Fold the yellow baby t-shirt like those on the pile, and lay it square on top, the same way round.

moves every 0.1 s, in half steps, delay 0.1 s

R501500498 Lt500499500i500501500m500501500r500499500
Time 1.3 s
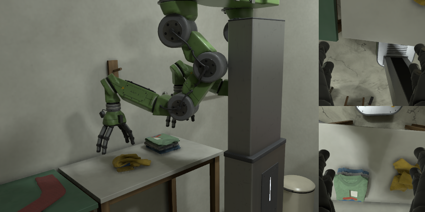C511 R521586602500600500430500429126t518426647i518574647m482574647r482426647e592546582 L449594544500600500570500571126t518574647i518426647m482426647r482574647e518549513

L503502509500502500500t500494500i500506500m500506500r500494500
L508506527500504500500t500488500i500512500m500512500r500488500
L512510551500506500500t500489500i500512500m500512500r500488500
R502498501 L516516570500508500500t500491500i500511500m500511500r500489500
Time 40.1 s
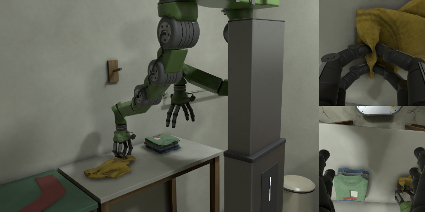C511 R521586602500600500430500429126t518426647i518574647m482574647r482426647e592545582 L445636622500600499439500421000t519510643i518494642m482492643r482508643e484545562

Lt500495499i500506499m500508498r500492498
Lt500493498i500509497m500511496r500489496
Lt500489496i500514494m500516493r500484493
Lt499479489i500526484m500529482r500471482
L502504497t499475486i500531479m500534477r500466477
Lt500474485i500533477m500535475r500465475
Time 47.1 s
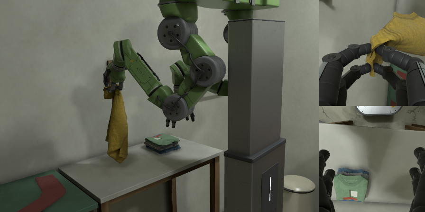C511 R521586602500600500430500429126t518426647i518574647m482574647r482426647e592546582 L442538586465563569540577450000t519509644i518494643m482493643r482507644e513550515

hold
Lm500534476
hold
hold
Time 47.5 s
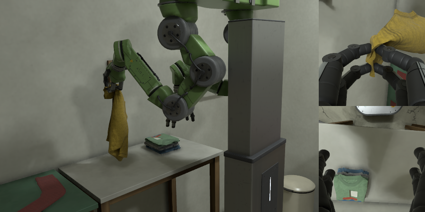C511 R521586602500600500430500429126t518426647i518574647m482574647r482426647e592546582 L442538586465563569540577450000t519509644i518494643m482494643r482507644e513550515

Lt500474484
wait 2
Lr500463473
Lm500532478r500462471
hold
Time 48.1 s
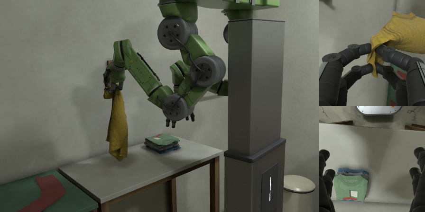C511 R521586602500600500430500429126t518426647i518574647m482574647r482426647e592546582 L442538586465563569540577450000t519509644i518494643m482496642r482509646e513550515

hold
hold
hold
hold
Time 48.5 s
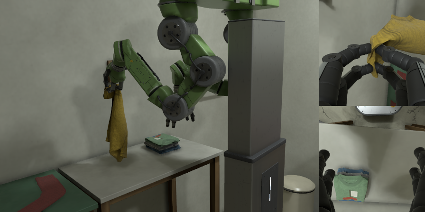C511 R521586602500600500430500429126t518426647i518574647m482574647r482426647e592546582 L442538586465563569540577450000t519509644i518494643m482496642r482509646e513550515

hold
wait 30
R498500503499494504500t500505500i500495500m500495500r500505500 L501498498502502501500
R493502507497488508500t500510500i500490500m500490500r500510500 L501498498502504501500
R485502512495482511500t500511500i500489500m500489500r500511500 L501498498500506500500
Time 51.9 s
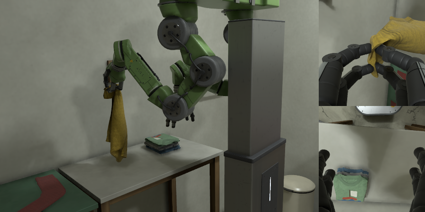C511 R521586602499600500431499428126t518427647i518572647m482572647r482428647e592546582 L442537585465563570540577450000t519509644i518494643m482497642r482509646e513550515

R482504517496476514500t500510500i500489500m500489500r500511500 L503498499500510500500
R481504518496472517500t500507500i500489500m500489500r500511500 L501498498500512500500
R481504518496472517500t500505500i500489500m500489500r500511500 L501498498500512500500
R481504518494474516500t500505500i500489500m500489500r500511500 L502498497500510500500
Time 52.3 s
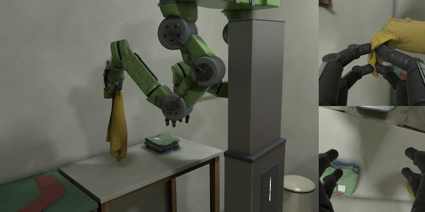C511 R517587605491600496442492419104t518440647i518560647m482560647r482440647e591549581 L442537585469563571537577448000t519509644i518494643m482497642r482509646e512549515

R479504520493474517500t500506500i500490500m500490500r500510500 L502498497501510498500
R481506518493474517500t500507500i500496500m500496500r500504500 L502496497500510500500
R481506518496472517500t500508500i500496500m500496500r500504500 L501496498500512500500
R481504518496472517500t500499500i500496500m500496500r500504500 L501498498500512500500
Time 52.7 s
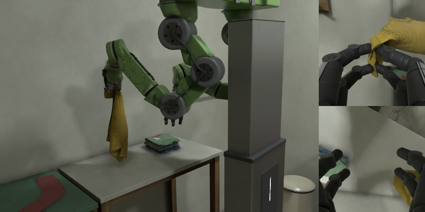C511 R512588609481598489460482410084t518447647i518547647m482547647r482453647e589551582 L442537585475563574533577445000t519509644i518494643m482497642r482509646e511548516

R479504520496474517500t500510499i500478497m500478497r500522497 L501500498500510500500
R479504520493474517500t500502500i500499500m500499500r500501500 L502498497500510500500
R481504518493474517500t500505500i500499500m500499500r500501500 L502498497500512500500
R481504518494474516500t500499500i500510501m500510501r500490501 L503498499500512500500
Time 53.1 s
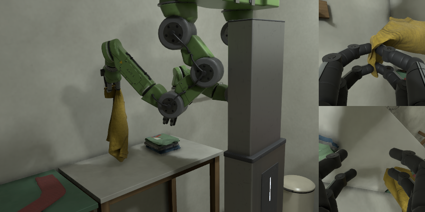C511 R507590613473594481482475405064t518455647i518535646m482535646r482465646e585552584 L442537585481563575528577443000t519509644i518494643m482497642r482509646e508547516

R481506518496474517500i500506500m500506500r500494500 L503498499500510500500
R478508514497474519500 L502496497500510500500
R479510510498478521500 L502496497500510500500
R484508506499484516500 L502498497500508500500
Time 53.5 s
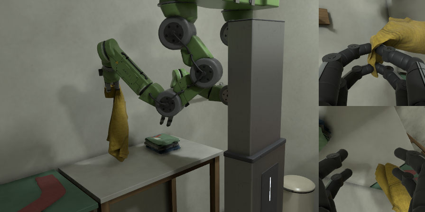C511 R502591617465589470507470405072t518455647i518543647m482543647r482457647e581553587 L442537585488563577523577440000t519509644i518494643m482497642r482509646e506546517

R489506502501490513500 L504498498500506500500
R491506499502494511500 L504498498500504500500
R491510499501494510500 L501498498500504500500
R493506500499494509500 L501498498502504501500
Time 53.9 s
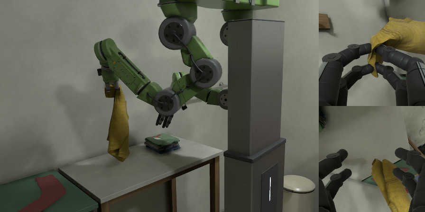C511 R498593618459585466519472406073t518455647i518544647m482544647r482456647e579559589 L443537585492563577520577439000t519509644i518494643m482497642r482509646e505545517

R494500501500494507500 L501498498502506501500
R498498499501496506500 L501498498500508500500
L504498498500508500500
L504498498
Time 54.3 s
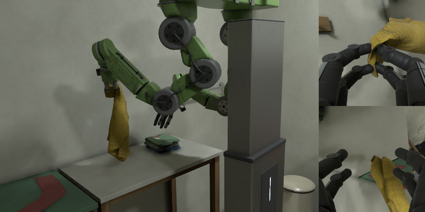C511 R496593618456582465524473407073t518455647i518544647m482544647r482456647e578566590 L442536585495563578518577439000t519509644i518494643m482497642r482509646e504544517

hold
hold
hold
hold
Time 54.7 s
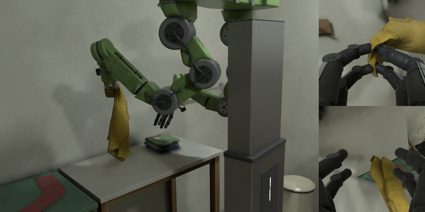C511 R497593618456582465524473407073t518455647i518544647m482544647r482456647e578567590 L443536584497563578516577439000t519509644i518494643m482497642r482509646e503544518

hold
L504500501
R504498498
hold
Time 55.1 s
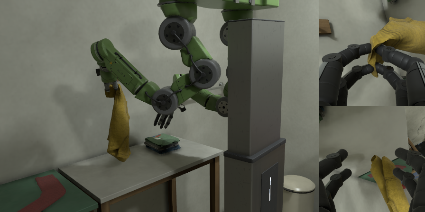C511 R497593618456582465524473407073t518455647i518544647m482544647r482456647e578567590 L443537585497563578516577438000t519509644i518494643m482497642r482509646e503544518

hold
hold
hold
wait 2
R501498496504500501500t500502500i500498500m500498500r500502500 L502498501498502503500
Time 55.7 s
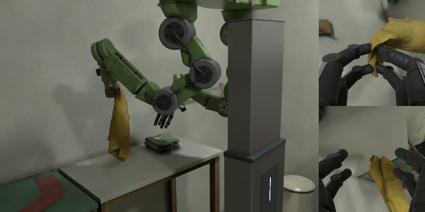C511 R497593618456582465524473407073t518455647i518544647m482544647r482456647e578567590 L443537585497563578516577438000t519509644i518494643m482497642r482509646e503544518

R498498492512500501500t500508500i500492500m500492500r500508500 L501498506496504507500
R494500487519502501500t500512500i500488500m500488500r500512500 L500496507494504513500
R492500483523502501500t500512500i500488500m500488500r500512500 L499496509492506519500
R491500482524502499500t500501500i500498500m500498500r500502500 L499494512492506519500
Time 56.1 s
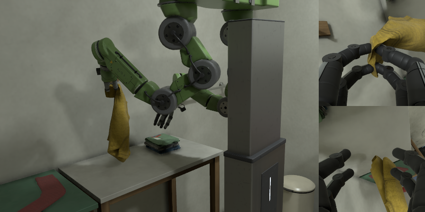C511 R496593617455585471524480405059t518462647i518538647m482538647r482462647e579567588 L442537586495565576511576436000t519509644i518494643m482497642r482509646e502544518

R491500482524502499500t500510498i500486497m500486497r500514497 L501494513491506518500
R491500482526502501500t500503500i500497500m500497500r500503500 L501494513491506518500
R491500482525504502500t500504500i500497500m500497500r500503500 L501496513491508521500
R491502482518506505500t500511497i500485496m500485496r500515496 L499496512492508519500
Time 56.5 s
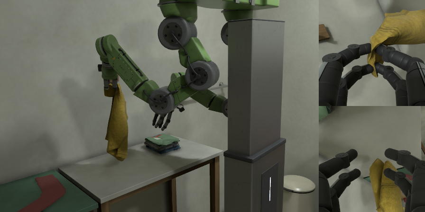C511 R493594614455589488522498403038t518472646i518526646m482526646r482474646e583567585 L442536589490569572498572431000t519509644i518494643m482497641r482509646e501544520

R492502480513508509500t500501500i500500501m500500501r500500501 L499496512491506518500
R493502481507510512500i500503501m500503501r500497501 L499496512491506518500
R493502481502512516500 L501496513492506519500
R495502482498514518500 L501496513492506519500
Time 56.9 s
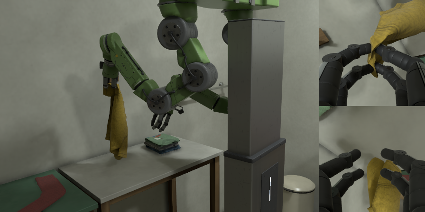C511 R491594610451587500516510402034t518474646i518524646m482524646r482476646e588568582 L441536591484572568485566427000t519509644i518494643m482497642r482509646e500545522

R494502479497514519500 L502496511491506518500
R493504481498514518500 L502494511489508519500
R493504481498514518500 L501496513491508521500
R493504481498514518500 L499496512492506519500
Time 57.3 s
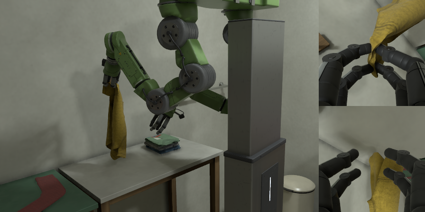C511 R489595606440580505505510401039t518473646i518527647m482527647r482473647e596567580 L441535594477573564473558424000t519509644i518494643m482497641r482509646e499545525

R494504479498512518500 L499494512492506519500
R493502481498512518500 L499496512491506518500
R493504481498514518500 L501496513491506518500
R493504481498514518500 L502496511491508518500
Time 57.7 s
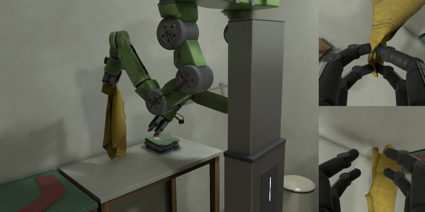C511 R487595603432572510494508400039t518473646i518527647m482527647r482473647e603567580 L440534597470574561462549422000t519509644i518494643m482497641r482509646e498546527

R493504481499514516500 L501496510492508519500
R493504481498514518500 L499498512492506519500
R494504479498514518500 L501498513492506519500
R494504479498514518500 L501496513491506518500
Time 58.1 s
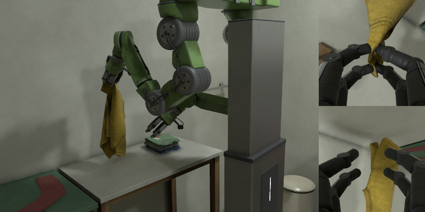C511 R485596599425564517483505402039t518473646i518527647m482527647r482473647e608566582 L439534599463573558452538421000t519509644i518494643m482497641r482509646e498548530

R492502480498514518500 L501496510491506518500
R494504484498512513500 L500496507493506514500
R496502488499508509500 L501498506495504511500
R498500492500504507500 L501498503
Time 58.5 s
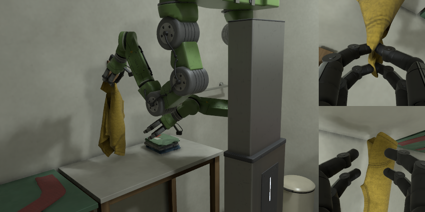C511 R483597596420555523473501404039t518473646i518527647m482527647r482473647e610565586 L439534602457572555444527421000t519509644i518494643m482497641r482509646e498549532

hold
R503500499500500500500
hold
hold
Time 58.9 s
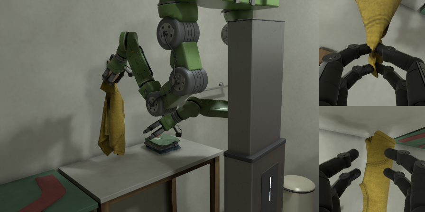C511 R482597595419553525471501404039t518473646i518527647m482527647r482473647e610565587 L439534602456571554443524422000t519509644i518494643m482497641r482509646e498549533

hold
R501498498
hold
L502498497
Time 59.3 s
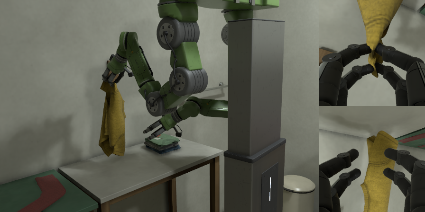C511 R482597595419553525471501404039t518473646i518527647m482527647r482473647e610565587 L439534602456571554443524422000t519509644i518494643m482497641r482509646e498549533

hold
hold
hold
hold
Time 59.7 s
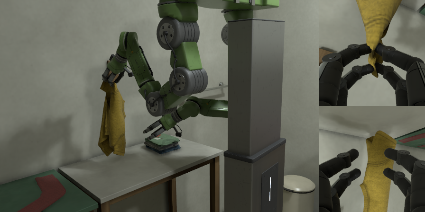C511 R482597595419553525471501404039t518473646i518527647m482527647r482473647e610565587 L439533602456571554443524422000t519509644i518494643m482497641r482509646e498549532

hold
hold
hold
hold
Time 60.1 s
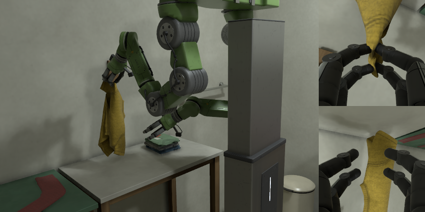C511 R482597595419553525471501404039t518473646i518527647m482527647r482473647e610565587 L439533602456571554443524422000t519509644i518494643m482497641r482509646e498549532

hold
hold
hold
hold
hold
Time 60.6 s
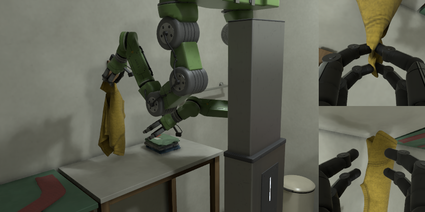C511 R482597595419553525471501404039t518473646i518527647m482527647r482473647e610565587 L439533602456571554443524422000t519509644i518494643m482497641r482509646e498549532

hold
R500500500t500498500i500502500m500502500r500498500 L503496499499506502500
R497502501501500503500t500496500i500504500m500504500r500496500 L502496501501510503500
R494504501501498503500i500504500m500504500r500496500 L502496504502516501500
